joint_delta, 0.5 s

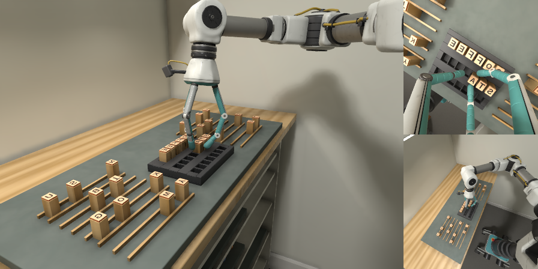R joints 85 59 -79 108 -86 86 -42, 476 -176 63, -1 19 -98, 2 -98 -19, 33, tips 0 -22 200, 20 11 199, -20 11 200. Torso joints 306. Base. Camera 154 386 339, 45 -82 -36, -88 -48 -1

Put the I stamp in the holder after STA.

R520559525487530541436501t500501500i500499501m501500500
